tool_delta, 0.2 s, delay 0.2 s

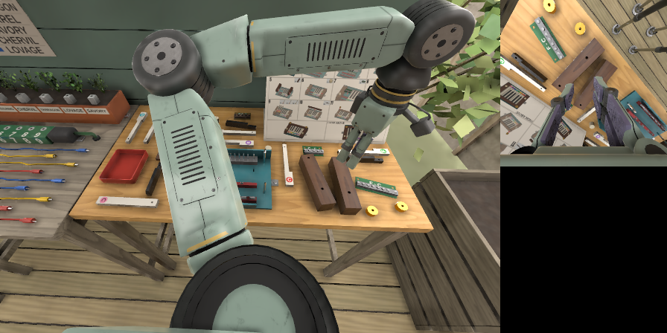R 242 345 311, -1 100 0, -75 -1 -67, 33. Base. Camera 496, 0 78 62, 100 0 0

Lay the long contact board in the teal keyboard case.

R572426573501501450494
